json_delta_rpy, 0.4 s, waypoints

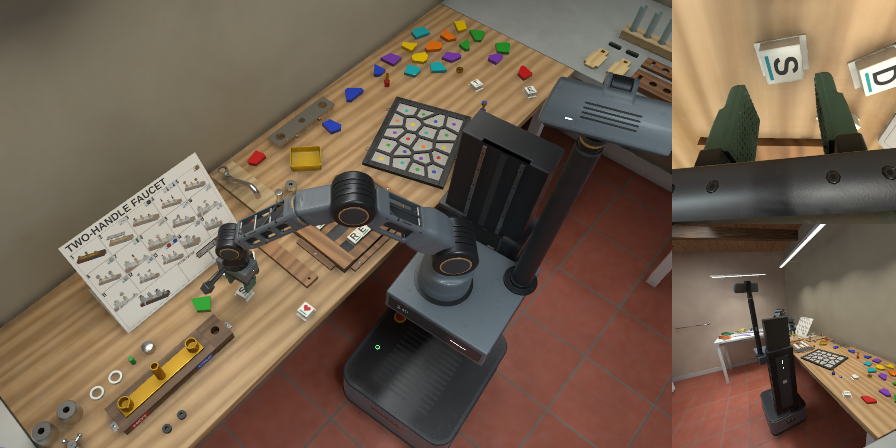R 387 -434 70, 1 0 -100, 10 -99 0, 45. Base. Camera 832 238 1419, -45 -35 -82, -60 80 -1

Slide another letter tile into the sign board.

{"arm": {"position": {"x": 0.0, "y": 0.3, "z": -47.4}, "rotation": {"roll": 0.2, "pitch": 0.1, "yaw": -0.3}, "grip": 0.41}}
